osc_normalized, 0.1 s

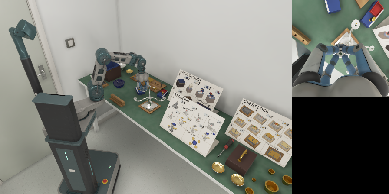R 388 -445 992, 9 -6 -99, -55 -83 0, 19, tips 0 -18 157, 19 0 157, 0 20 157, -19 0 157. Base. Camera -1013 -677 2001, 78 12 -62, 15 -99 0

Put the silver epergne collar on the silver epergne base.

[-0.029, -0.087, -0.024, 0.025, 0.032, -0.021, 0.95, 0.000, 0.000, 0.000, 0.000, 0.000, 0.000, 0.000, 0.000, 0.000, 0.000, 0.000, 0.000, 0.000, 0.000, 0.000]
